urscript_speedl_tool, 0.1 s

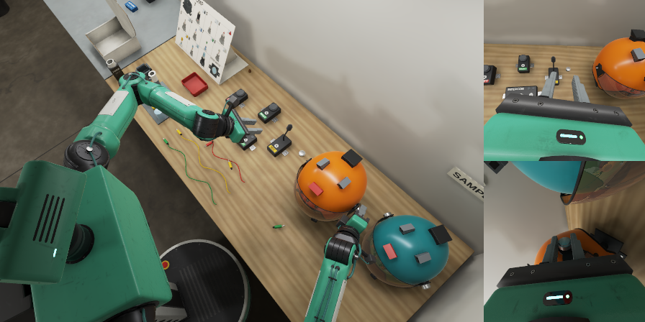R 272 1046 317, 49 50 71, -40 85 -33, 25. L -62 905 591, 68 65 34, 45 0 -89, 33. Base. Camera 1205, -11 89 45, 99 12 0

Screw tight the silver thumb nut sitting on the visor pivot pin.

speedl(in_tool([-0.002, 0.005, 0.003, -1.68, 0.04, 0.38]), a=5) # right
rq_move(208) # right
speedl(in_tool([-0.001, -0.005, 0.000, 0.00, 0.00, 0.00]), a=5) # left
rq_move(179) # left
set_base([0.000, 0.000, 0.00])
